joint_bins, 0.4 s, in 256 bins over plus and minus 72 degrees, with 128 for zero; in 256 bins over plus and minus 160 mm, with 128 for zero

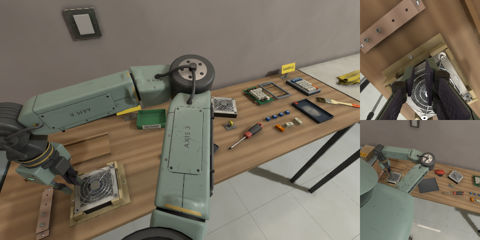R joints 34 108 -84 126 -72 85 34, 545 198 74, 0 -1 -100, 85 -52 0, 17. Torso joints 611. Base. Head -20 44. Camera 233 -28 544, 68 -25 -69, -34 -94 0

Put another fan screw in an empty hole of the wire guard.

105 129 124 122 127 126 192 36 128 128 128 128 128 128
